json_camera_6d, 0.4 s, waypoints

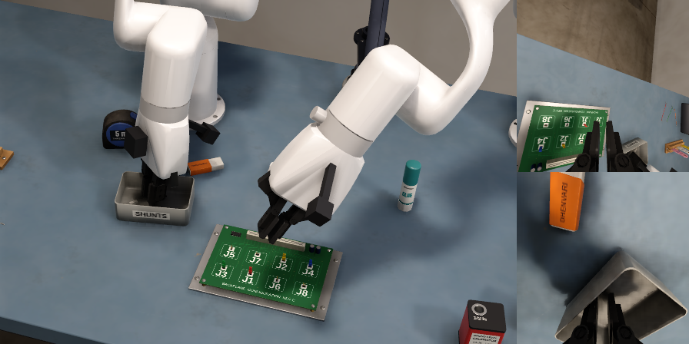R -171 22 1414, -17 79 59, 56 57 -60, 12. L 23 71 1192, -56 76 33, -82 -47 -32, 8. Camera 996, 4 -75 -66
{"right": {"position": [-0.171, 0.022, 1.414], "rotation": [0.809, -0.231, 0.541, 0.564, 0.567, -0.600], "gripper": 0.012}, "left": {"position": [0.023, 0.071, 1.192], "rotation": [0.084, 0.449, -0.890, -0.824, -0.471, -0.315], "gripper": 0.008}}

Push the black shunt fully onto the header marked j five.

{"right": {"position": [-0.170, 0.027, 1.419], "rotation": [0.808, -0.228, 0.543, 0.564, 0.564, -0.603], "gripper": 0.012}, "left": {"position": [0.023, 0.071, 1.192], "rotation": [0.084, 0.449, -0.890, -0.823, -0.472, -0.316], "gripper": 0.009}}
